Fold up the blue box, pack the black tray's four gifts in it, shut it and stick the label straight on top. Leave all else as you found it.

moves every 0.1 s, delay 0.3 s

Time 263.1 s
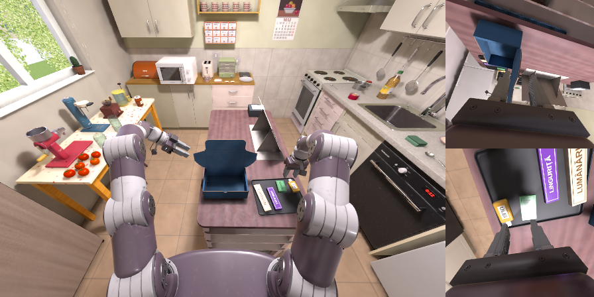C544 R596666369500600500400500496044e573568316 L459640388573568506492500600040e434574323

R503505499
R499504499
R499501499
hold
R500499499
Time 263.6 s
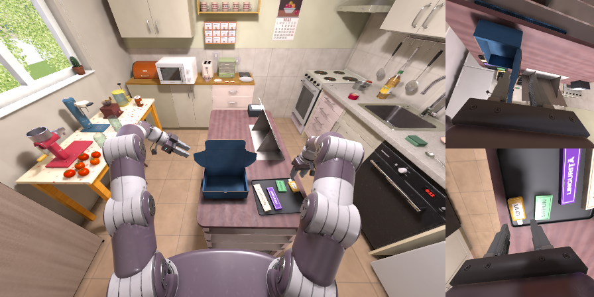C544 R604667369500600501401500489044e578571316 L459640388573568506492500600040e434574323

R499499499
R492498499500502500500
R483497499500504500500
R474495499499506500500
R468495499499507500500
R470495499499507501500
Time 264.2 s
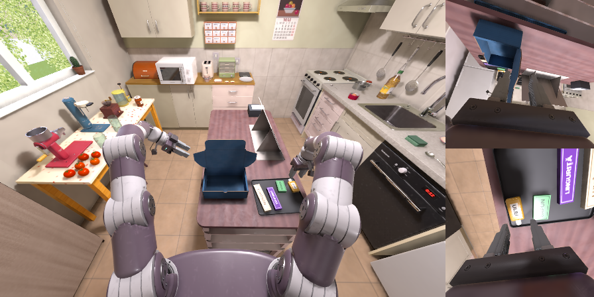C544 R602667369500600501400500491044e577571316 L459640388573568506492500600040e434574323

R477497498499506501500
R488502498
R496506499
hold
hold
